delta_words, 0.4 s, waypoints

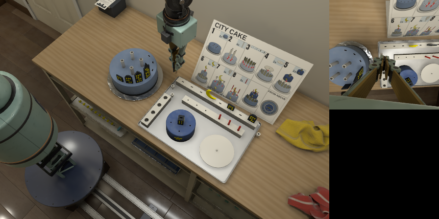R 28 849 670, 2 100 -1, 69 -2 -72, 4. Base. Camera 1044, -2 88 47, 100 3 0

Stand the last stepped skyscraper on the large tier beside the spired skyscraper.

R left 84 down 14 away 50 ccw 25 tipleft 1 open 1 B500500500
